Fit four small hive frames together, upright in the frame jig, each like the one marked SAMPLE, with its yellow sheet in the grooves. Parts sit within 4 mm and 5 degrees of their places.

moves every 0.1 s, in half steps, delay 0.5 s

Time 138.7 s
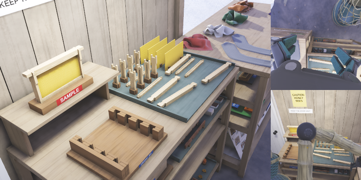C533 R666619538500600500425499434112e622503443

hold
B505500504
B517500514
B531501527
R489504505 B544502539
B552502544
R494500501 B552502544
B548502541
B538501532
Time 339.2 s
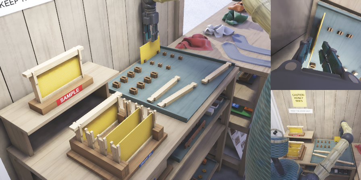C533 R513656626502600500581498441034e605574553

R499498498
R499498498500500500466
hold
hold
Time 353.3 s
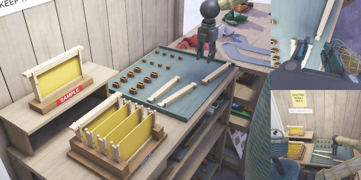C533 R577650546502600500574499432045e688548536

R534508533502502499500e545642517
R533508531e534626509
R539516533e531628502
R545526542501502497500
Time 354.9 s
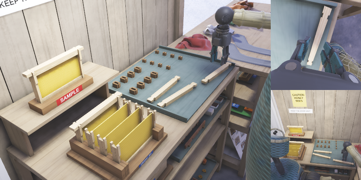C533 R599666566503600500572498431045e714623542

hold
R497496497
R496496495
hold
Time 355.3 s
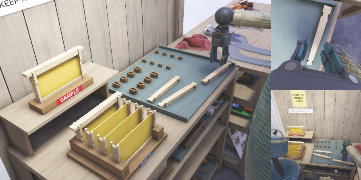C533 R598666566503600500572498431045e714623542

hold
hold
R501510497
R500520496
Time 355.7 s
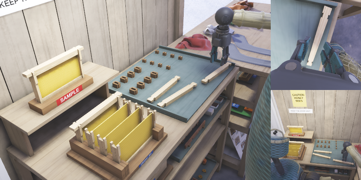C533 R598666566502600500572498431045e714622542

R501532493e505504496
R501544493e505504496
R500548496e503506497
R499544498e505506498
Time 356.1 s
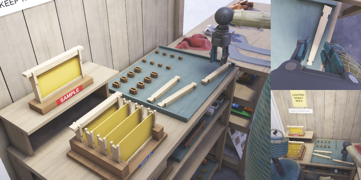C533 R598666566502600500572498431045e714623542

R499534498e505500498
R501524497e504500498
R499510498e504500498
Re502502499
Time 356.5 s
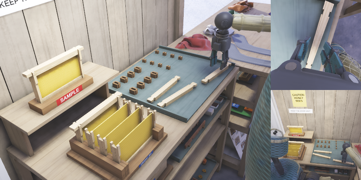C533 R599675565503600500572498431045e715624541

hold
R499500498500500500460
R499498498500500500460
R500498500500500500460
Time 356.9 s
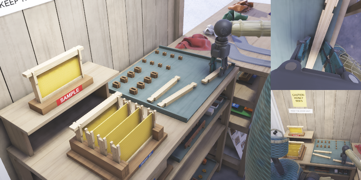C533 R599682565503600500572498431045e715624541

R500498500500500500473
R499500498
hold
hold
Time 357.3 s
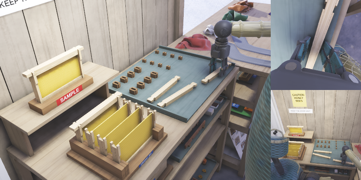C533 R599682565502600500572498431037e715624541

R499486498
R497470497
R490448487
R479432472
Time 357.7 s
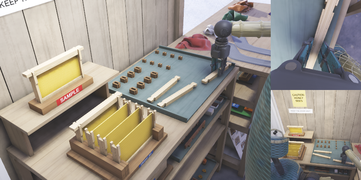C533 R599682565503600500572498431025e715624541

R465426454500498500500
R451432439
R442444427500498500500
R438456420
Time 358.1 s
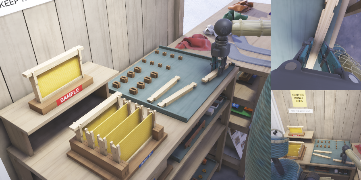C533 R598678565502600500572498430025e715623541

R437466416498496501500e436398524
R434472415e428392521
R432476416498498501500e421402519
R433480414498498501500
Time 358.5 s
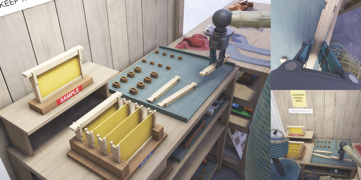C533 R590663554502600501572499431025e707609546

R433480414498498501500
R433480414498496501500
R432480414e403424503
R432482414496498502500
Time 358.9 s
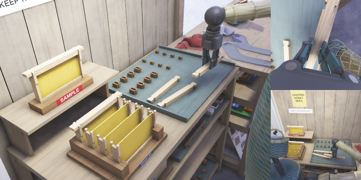C533 R576656537503600502574499432025e692587551

R434484415496498502500
R432482416e393436486
R432480414499498503500e394444483
R433482414498496501500e394448479
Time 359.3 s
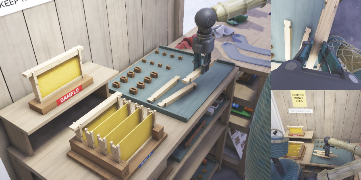C533 R562651519503600502575499434025e670567552

R433482414e394452473
R432482416498498501500e397456469
R432482416e400460466
R432482416499498503500e400464461
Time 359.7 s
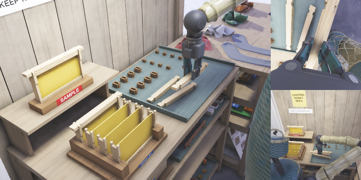C533 R548648501503600502576499435025e647553549

R432482416499496503500e404468457
R432480416e405472454
R432482416498498501500e407476452
R432482414498498501500e409478446
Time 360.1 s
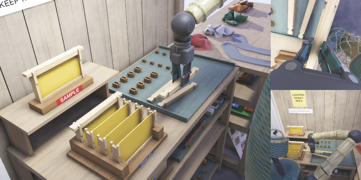C533 R534644482503600502577499436025e624542542

R432482414498498501500e412482445
R432482414498498501500e413486442
R432486416e417490440
R433492418499496503500e419496440
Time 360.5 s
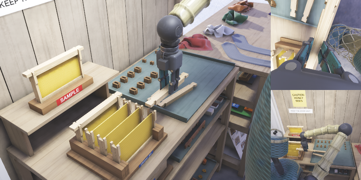C533 R519640464502600502578500438025e603536531

R434498420e421500441
R442506427e427506445
R458524451
R478536475498498501500
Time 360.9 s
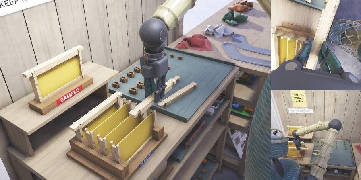C533 R505636446503600502579499439025e584532518

R491534491
R497526499
R500514500
R499506498
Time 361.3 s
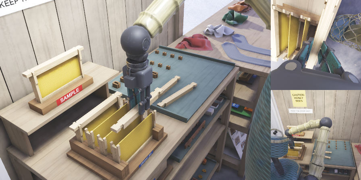C533 R492637430502600502580500440025e569533507

hold
hold
hold
hold
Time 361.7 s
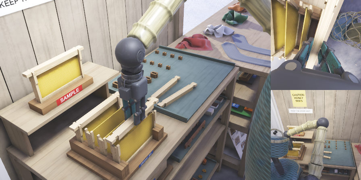C533 R490643428502600501581499441025e566535506

hold
R503500501
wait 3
R499502498
R497504497
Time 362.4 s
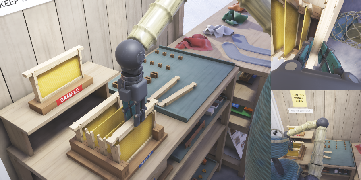C533 R490644428502600501581500441025e565535506

R497508497
R499510498
R502514499e492510501
R502518499e492510501
R500518500e491508500
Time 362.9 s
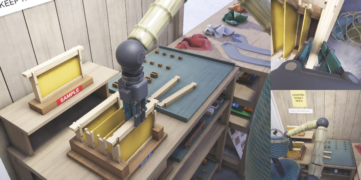C533 R490644428502600501581500441025e565535506

R500518500e493506499
R500516500e493506499
R500514500e493506499
R500508500e496504500
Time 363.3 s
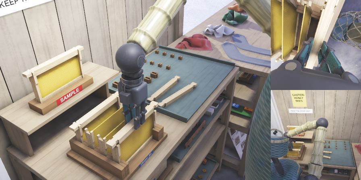C533 R490648428502600501581500441025e564537506

Re497502499
hold
hold
R500504500502502499519
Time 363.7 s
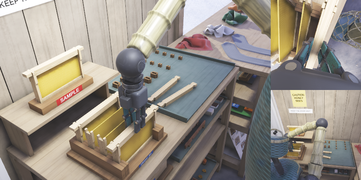C533 R490651428501600501581500441025e562538506

hold
hold
hold
R502492499
R502480499
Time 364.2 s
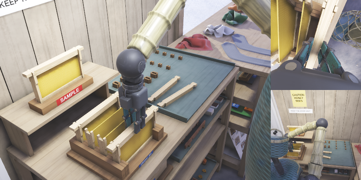C533 R490651428501600501580500441027e562538506

R504466509
R509452526e536488523
R518454551e551492541
R528470577e564498555
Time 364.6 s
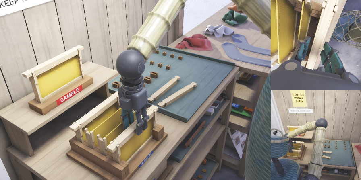C533 R490651428501600502580500440044e562538505

R531486596e571506563
R534498601e572512564
R535508598e569516562
R535512598e569518557
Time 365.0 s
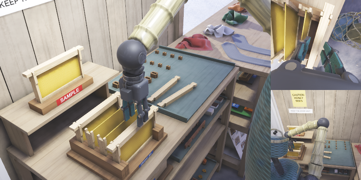C533 R492642433501600502580500440044e570535510

R535516600e568522555
R534518601e568524551
R533518599502502499500e567526547
R535518598e568528544
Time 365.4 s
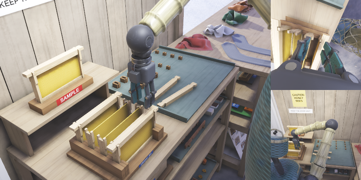C533 R499641455501600501580500440044e585537524

R534518597e569528542
R533518599e570530539
R534518601e568530536
R535518600e567530532
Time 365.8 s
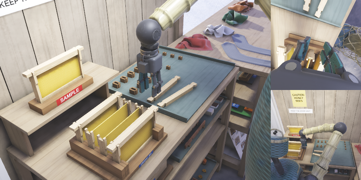C533 R507645477502600501580499440044e601543536

R534522597e563532529
R532524597502502499500e560534526
R532528597e556536523
R531534591e551536521
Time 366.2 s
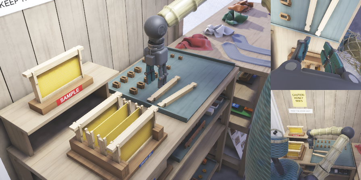C533 R514649498502600501580499440044e616550545

R525540576
R516544550
R506540524
R501530508
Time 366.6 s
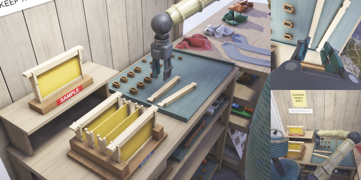C533 R522655519502600501579499439044e630558551

R500518500500500500500
R501510497
R499504498
hold
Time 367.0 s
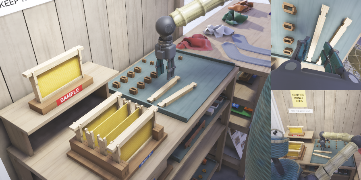C533 R526664532503600501579498439044e635563554

hold
hold
R500508500
R498520501e493512505
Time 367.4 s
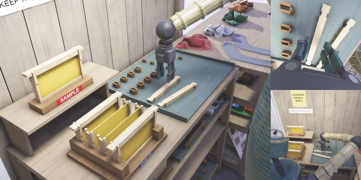C533 R526667532503600501579498439044e634564554

R498534501e490518507
R498544501500502500500e488518507
R500548500e485518506
R500544500e487518506
R499534498
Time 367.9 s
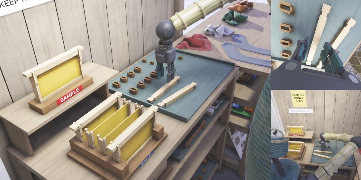C533 R526668532503600501579498439044e633565555

R499522498
R499510498
hold
hold
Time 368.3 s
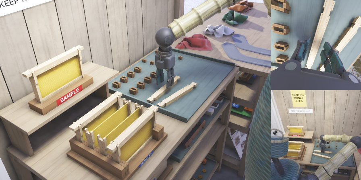C533 R526677532503600501579498438044e630569556

R500500500500500500460
R500500500500500500460
R500500500500500500460
R499498498500500500474
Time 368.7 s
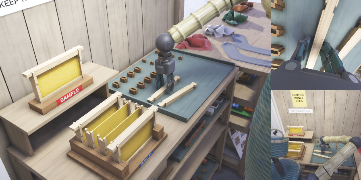C533 R526682532503600501579498438044e629570557

hold
hold
hold
hold
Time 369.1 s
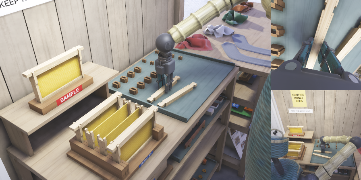C533 R526682532503600501579498438025e629570557

R500488500
R499472498
R498446495e515480494
R494422487e516472491
R489410474e507462486
R481406462e496456480
R474414446e481456478
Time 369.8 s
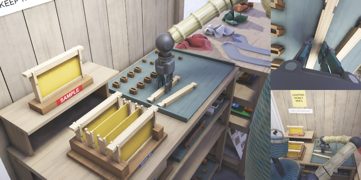C533 R526680532503600501579498438025e630569556

R468424433500498500500e467456475
R462436423e454458474
R458450414e444460472
R456462410e436462469
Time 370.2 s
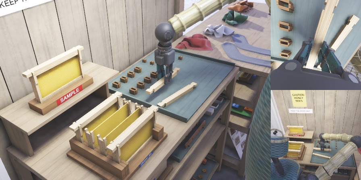C533 R524663528502600501579499438025e632561553

R455468408e433466466
R454476406e430470465
R454482405498498501500e427474462
R453484403e425474459
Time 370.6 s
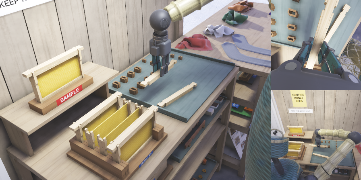C533 R516648513502600501579499439025e622552547

R454484406e426476456
R454482405e427478454
R452484405e428482451
R453484403e428482446
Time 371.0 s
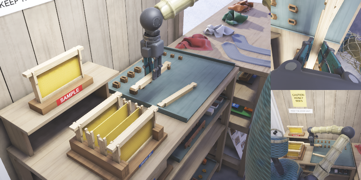C533 R507641493502600502579499439025e607544539

R454486405e430484446
R454488405500498500500e429486444
R453492407e431492443
R456500410e434496444
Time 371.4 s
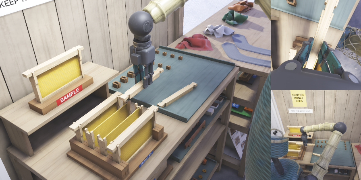C533 R496638473502600501580499440025e591539529

R459510417499500503500e440502448
R473526444
R486536473
R494534492
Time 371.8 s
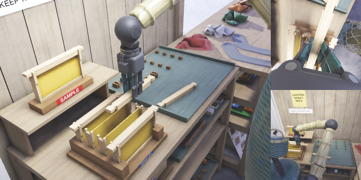C533 R486635452503600502580499440025e575536516

R500526500
R502514499
R501506497
hold
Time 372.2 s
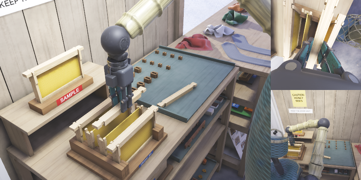C533 R479639437502600502580500440025e564537507

hold
hold
R501502502500498500500
R501508502
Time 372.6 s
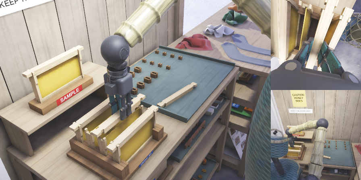C533 R479644436501600502580500440025e563538507

R500512500
R500512500
R500514500
R500518500e492512506
R500518500
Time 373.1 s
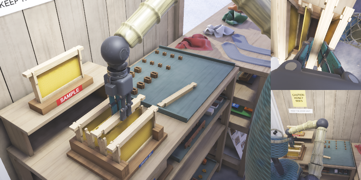C533 R479644437501600502581500441025e563539507

R500518500
R500518500
R500514500
R500508500
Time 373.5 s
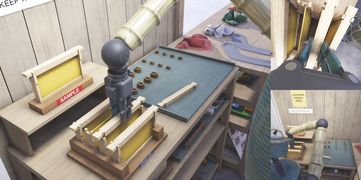C533 R479647437501600502581500441025e561541507

R500504500
hold
hold
R500504500500500500519
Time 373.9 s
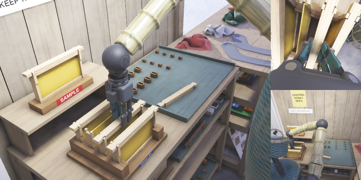C533 R479651437501600502581500441025e560542507

hold
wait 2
R500492500
R500480500
R506466508
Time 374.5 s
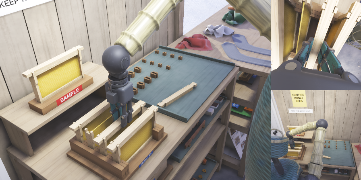C533 R479652437501600502581500441030e560542507

R519452522500502500500e538482521
R535454546e556482539
R554470568500504500500e573486551
R564490581499506498500e580492558
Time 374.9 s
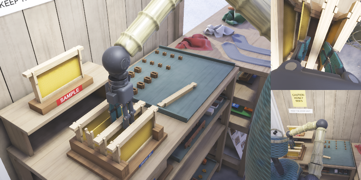C533 R479651437501600502581500441045e560541507

R567502586499506498500e583500560
R567510586499506498500e582504558
R566516585502506499500e581508554
R566516585502506499500e580512552
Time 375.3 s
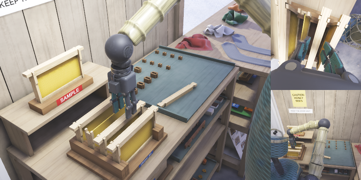C533 R484642444501600502580500440045e572537515

R566518585501506497500e581516550
R564520585501506497500e585518548
R566522585502506499500e586522545
R566520585502506499500e588522542
